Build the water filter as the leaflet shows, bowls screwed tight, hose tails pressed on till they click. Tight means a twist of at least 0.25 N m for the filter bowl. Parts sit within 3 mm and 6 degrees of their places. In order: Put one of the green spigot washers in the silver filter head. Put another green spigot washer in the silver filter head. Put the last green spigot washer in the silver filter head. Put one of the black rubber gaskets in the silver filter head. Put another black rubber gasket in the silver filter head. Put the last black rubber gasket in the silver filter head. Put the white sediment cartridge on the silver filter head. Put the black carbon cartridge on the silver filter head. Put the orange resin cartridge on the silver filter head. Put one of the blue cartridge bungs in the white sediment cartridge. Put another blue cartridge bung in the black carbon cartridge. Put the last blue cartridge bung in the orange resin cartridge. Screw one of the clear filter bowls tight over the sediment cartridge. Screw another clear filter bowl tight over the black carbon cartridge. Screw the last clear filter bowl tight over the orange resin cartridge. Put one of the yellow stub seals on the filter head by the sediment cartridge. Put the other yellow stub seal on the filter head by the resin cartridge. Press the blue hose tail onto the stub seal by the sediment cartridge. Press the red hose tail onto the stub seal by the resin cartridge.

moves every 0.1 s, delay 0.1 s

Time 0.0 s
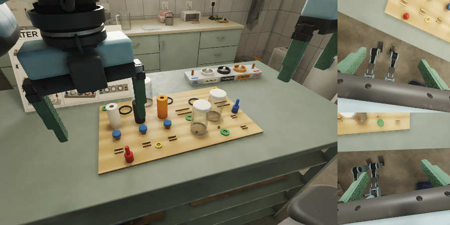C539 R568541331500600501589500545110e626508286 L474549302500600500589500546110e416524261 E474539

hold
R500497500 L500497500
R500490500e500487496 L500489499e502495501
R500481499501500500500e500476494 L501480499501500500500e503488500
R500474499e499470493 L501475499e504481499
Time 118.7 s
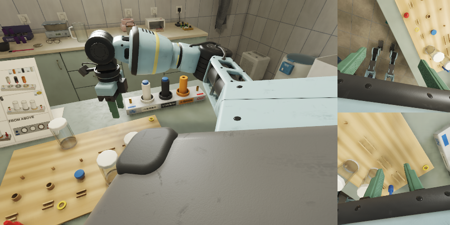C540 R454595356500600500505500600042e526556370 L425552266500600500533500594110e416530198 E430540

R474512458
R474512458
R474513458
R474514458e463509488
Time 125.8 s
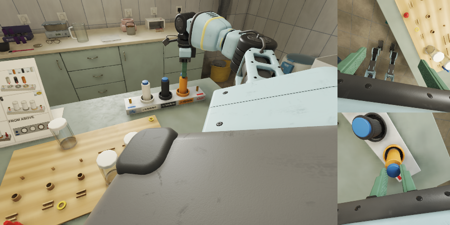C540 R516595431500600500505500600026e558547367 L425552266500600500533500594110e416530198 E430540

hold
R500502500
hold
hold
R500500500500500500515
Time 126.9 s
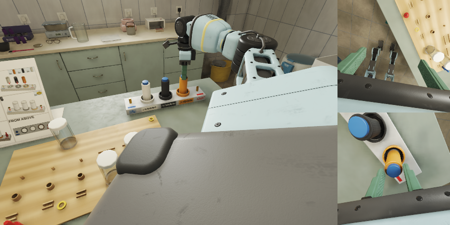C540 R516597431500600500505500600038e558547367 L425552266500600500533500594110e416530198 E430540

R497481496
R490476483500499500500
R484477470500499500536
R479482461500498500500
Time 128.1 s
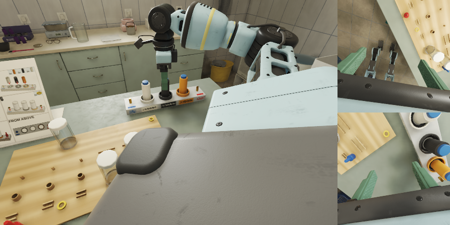C540 R493583386500600501495499600074e565542364 L425552266500600500533500594110e416530198 E430540

R474502453499496500500
R475503454499497500500
R475503454499497500500
R475504454499496500500
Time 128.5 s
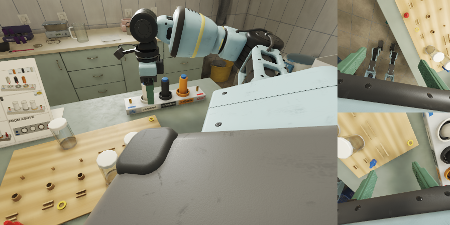C540 R482584365500600501490499599074e555547368 L425552266500600500533500594110e416530198 E430540

R474504454500496500500
R475505454500497500500e460514507
R475505454499497500500
R475505454499496500500
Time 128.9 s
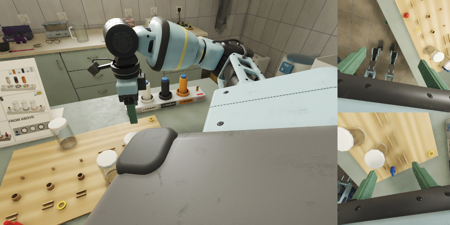C540 R471586345500600501485499599074e537554371 L425552266500600500533500594110e416530198 E430540

R476508454500496500500
R477509457e455509497
R479509461499498500500e461498495
R485509473e474495496
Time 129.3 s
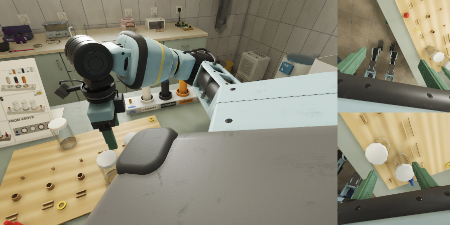C540 R461589325500600501480499598074e517557369 L425552266500600500533500594110e416530198 E430540

R492510486e488498498
R498507495
R500502499500500501500
hold
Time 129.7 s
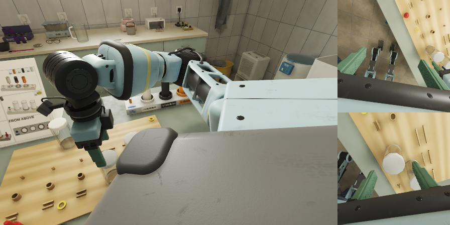C540 R458592319500600500479500598074e514557368 L425552266500600500533500594110e416530198 E430540

hold
R501509500
R502518500
R502524500
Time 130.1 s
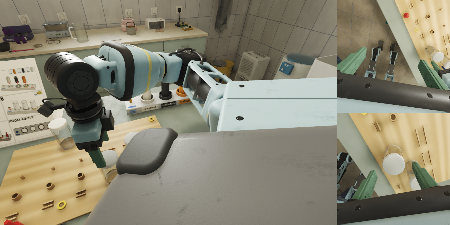C540 R458595319500600500479500598074e515558369 L425552266500600500533500594110e416530198 E430540

R501526500
R500521500
R500514500
R500507500
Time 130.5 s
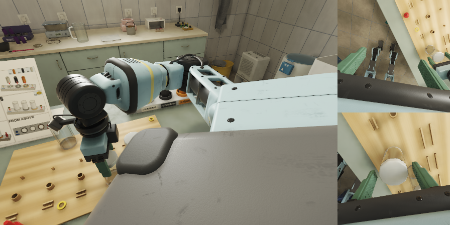C540 R459605319500600500479500598074e517562368 L425552266500600500533500594110e416530198 E430540

hold
hold
R500500500500500500472
hold
hold
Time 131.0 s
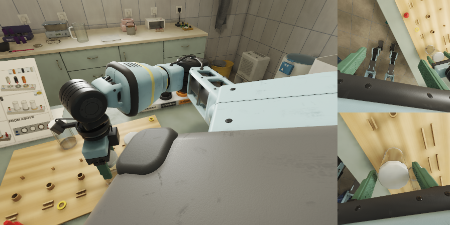C540 R459606319500600500479500598068e517562368 L425552266500600500533500594110e416530198 E430540

hold
hold
hold
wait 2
R500490500
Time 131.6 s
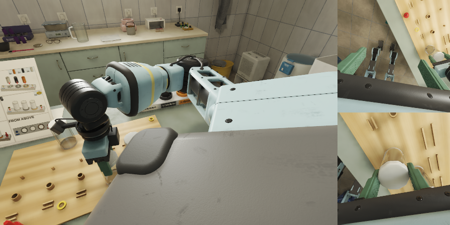C540 R459606319500600500479500598055e517562368 L425552266500600500533500594110e416530198 E430540

R500478500
R499465500
R500456500
R500451503499499499500e494475501
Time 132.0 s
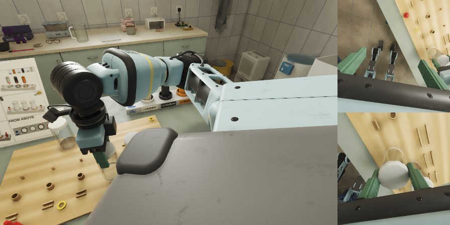C540 R459592319499600500479500598055e514557368 L425552266500600500533500594110e416530198 E430540

R501451509499498499500e500466501
R503458520500495500500e510472502
R505468528500490500500e517483503
R506478531500486500500
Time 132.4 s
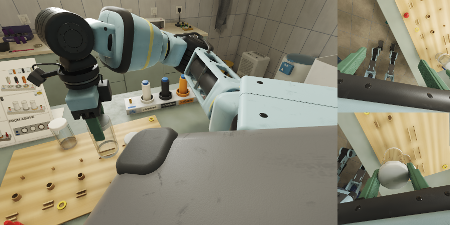C540 R460573327500600500471501596055e518546370 L425552266500600500533500594110e416530198 E430540

R506484530500484500500
R505489528500483500500
R505491528500482500500
R505493529500482500500
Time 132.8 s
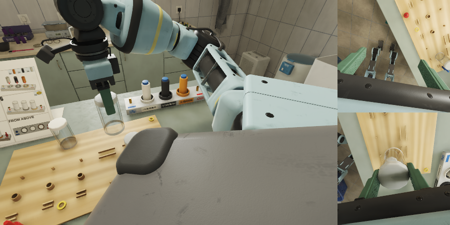C540 R462568340500600499447501585055e525545370 L425552266500600500533500594110e416530198 E430540

R505494529500483500500
R505495528501483500500e511496500
R505495528501483500500e512493500
R505496528500482500500e512495500
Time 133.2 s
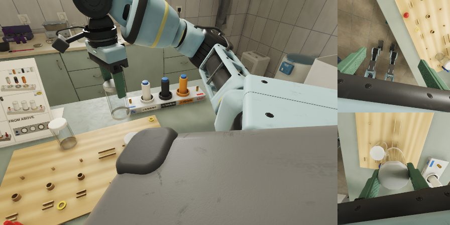C540 R464566353501600500426501568055e530545371 L425552266500600500533500594110e415530198 E430540

R505497528500482500500e510497500
R505497528500483501500e509497500
R505497528500483500500e509496501
R505498528500482500500e507497500
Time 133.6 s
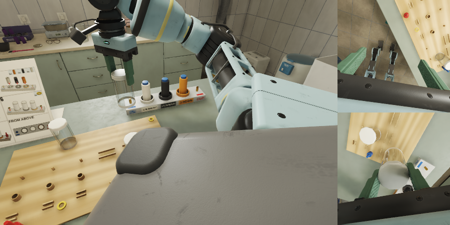C540 R466564365501600499411501545055e535543371 L425552266500600500533500594110e415530198 E430540

R505498528500482500500e507498500
R506499528500483500500e505499501
R505500529501483500500e504499501
R505500528501482500500e502500500
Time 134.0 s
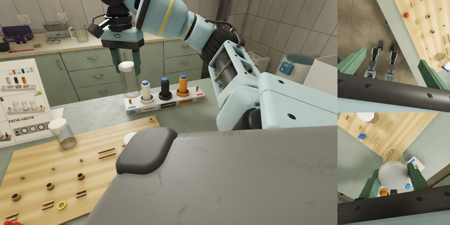C540 R468564378501600500402501520055e536543370 L425552266500600500533500594110e415530198 E430540

R505500528500482501500e500499500
R505501528500483500500e499500500
R505501528500483500500e499499501
R505502528500482500500e497499500
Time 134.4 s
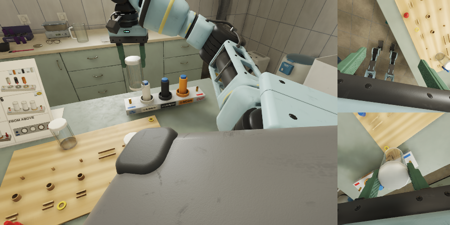C540 R470565391501600500400501493055e536542370 L425552266500600500533500594110e415530198 E430540

R505502528500482500500e497499501
R505503527501482500500e496499501
R505503528501483501500e494499500
R505504531500484501500e493499501
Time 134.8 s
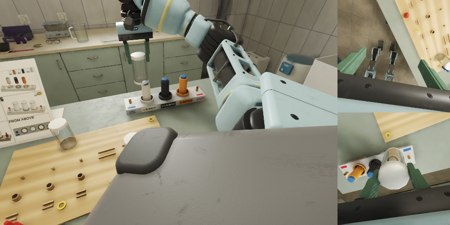C540 R472566403500600500406500467055e534542371 L425552266500600500533500594110e415530198 E430540

R506506531500487500500e491498501
R504509523501492500500e494499501
R502510514e498501501
R501506506e499501500
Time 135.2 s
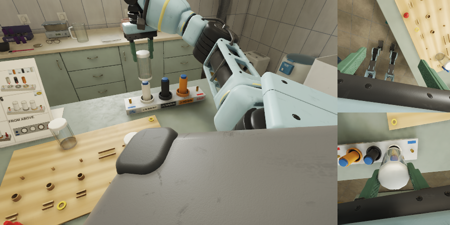C540 R474569414500600501411500454055e531541370 L425552266500600500533500594110e416530198 E430540

R500502501500500500500
hold
hold
R498507504
R495516508
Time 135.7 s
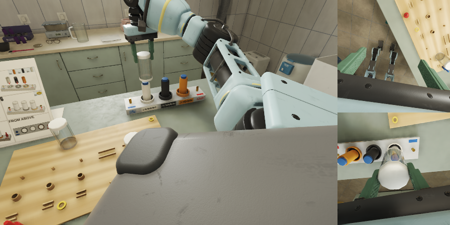C540 R474570414500600501411500454055e531542370 L425552266500600500533500594110e416530198 E430540

R496525506
R498532502
R501535501500500500500
R501533500
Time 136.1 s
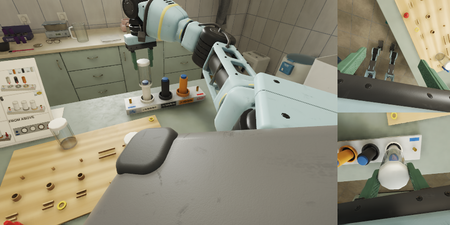C540 R472582416500600500411500454055e532546371 L425552266500600500533500594110e416530198 E430540

R501526500
R500519500
R500510500
hold
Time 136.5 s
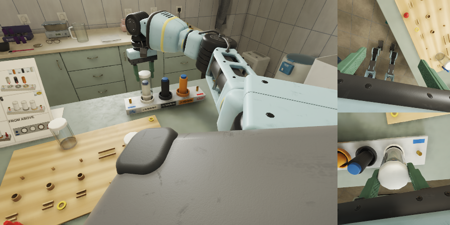C540 R472593417500600500411500454055e533548371 L425552266500600500533500594110e416530198 E430540

hold
R500501499
R499504499
R499505500
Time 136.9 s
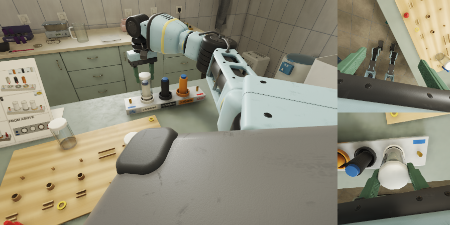C540 R472594416500600500411500454055e533548371 L425552266500600500533500594110e416530198 E430540

R500504500
R500504500
R500503500
hold
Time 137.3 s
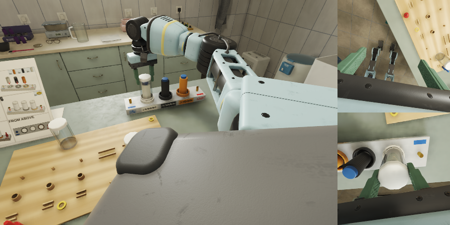C540 R472596416500600500411500454055e534549371 L425552266500600500533500594110e415530198 E430540

R499500500
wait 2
R499501500500506500500
R499502500501516500500
R499502500501531500500
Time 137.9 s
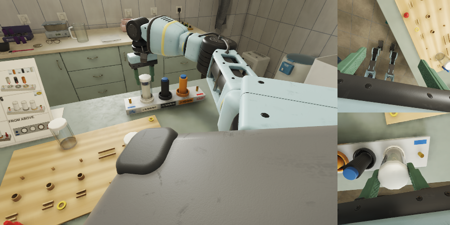C540 R472596416500600500408500461055e533549371 L425552266500600500533500594110e415530198 E430540

R499502500501545500500e502496500
R499502500501552499500
R499501500501553499500
R499501500501553499500
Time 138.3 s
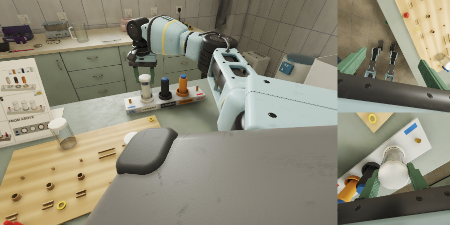C540 R472596416499600499404499527055e534548371 L425552266500600500533500594110e415530198 E430540

R499501500501553499500
R499501500501553499500
R498501500501553499500
R498501500501553499500
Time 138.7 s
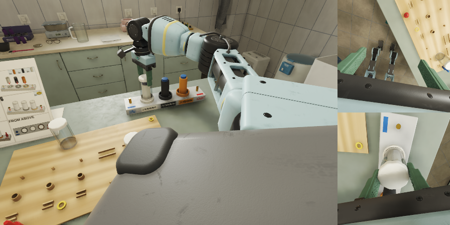C540 R473596416499600500453500588055e534549371 L425552266500600500533500594110e415530198 E430540

R498501500501553499500e497498501
R498501501501553499500
R498501501501553499500
R498501501501553499500
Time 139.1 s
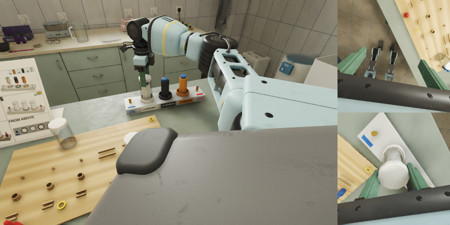C540 R473596416500600500531500595055e534549371 L425552266500600500533500594110e415530198 E430540

R498501501501553499500
R498500502501553499500
R498500502501553499500e500497499
R498500502502553499500
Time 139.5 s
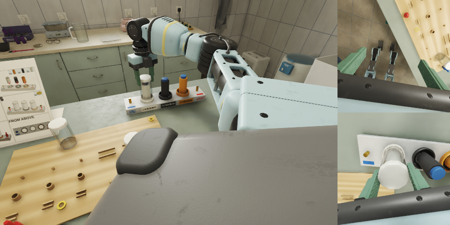C540 R472596416499600499590501543055e534549371 L425552266500600500533500594110e415530198 E430540

R499500502502553498500
R499500502502553498500
R499500502502553498500
R499500502501554498500
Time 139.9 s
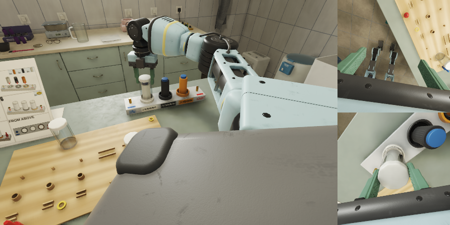C540 R472596416499600499594501465055e535549371 L425552266500600500533500594110e415530198 E430540

R500500502501553498500
R500500501501553498500e497496501
R500500501500553498500
R500499501500553498500
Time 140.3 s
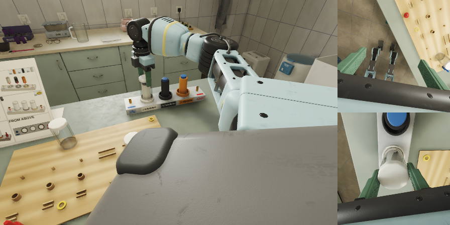C540 R472596416499600500540501408055e535548371 L425552266500600500533500594110e415530198 E430540

R500499501500550499500
R500499501500531499500
R500499501500511499500
hold
